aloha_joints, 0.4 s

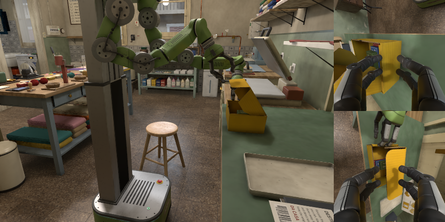R joints -31 -26 84 69 22 -115 61, 530 -11 1058, 58 2 -82, 82 3 58, 42, tips 18 -29 147, 18 29 147, -18 30 147, -18 -29 147. L joints 7 18 41 32 83 -117 -56, 598 83 897, 0 -69 -72, 2 72 -69, 32, tips 19 24 147, 18 -24 146, -18 -24 147, -18 24 147. Torso joints 739. Base. Camera 494 -1072 1218, -23 92 -33, 97 24 0
[0.115, 0.322, 0.709, 0.555, 1.448, -2.041, -0.976, 0.25, 0.019, 0.024, 0.147, 0.018, -0.024, 0.146, -0.018, -0.024, 0.147, -0.018, 0.024, 0.147, -0.537, -0.461, 1.461, 1.197, 0.385, -2.011, 1.065, 0.33, 0.018, -0.029, 0.147, 0.018, 0.029, 0.147, -0.018, 0.030, 0.147, -0.018, -0.029, 0.147, 0.739, 0.000, 0.000, 0.000]

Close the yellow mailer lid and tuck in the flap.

[0.110, 0.322, 0.701, 0.554, 1.429, -2.039, -0.979, 0.13, 0.019, 0.024, 0.147, 0.018, -0.008, 0.142, -0.018, -0.021, 0.147, -0.018, 0.024, 0.147, -0.471, -0.217, 1.407, 1.002, 0.453, -2.037, 1.031, 0.34, 0.018, -0.029, 0.146, 0.018, 0.029, 0.147, -0.018, 0.030, 0.147, -0.018, -0.029, 0.147, 0.737, 0.000, 0.000, 0.000]
